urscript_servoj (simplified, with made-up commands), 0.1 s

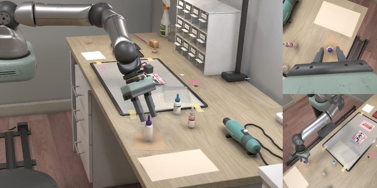R joints 14 87 -82 83 -74 -59 -42, 456 -582 86, 25 -43 -87, -87 -49 -1, 40. Torso joints 515. Camera 18 -1928 742, 27 89 -38, 96 -28 2
servoj([0.2404, 1.5187, -1.4334, 1.4428, -1.2936, -1.0351, -0.7352])
rq_move(162)
set_torso([0.515])

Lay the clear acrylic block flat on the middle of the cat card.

servoj([0.2302, 1.5086, -1.4380, 1.4598, -1.2993, -1.0413, -0.7399])
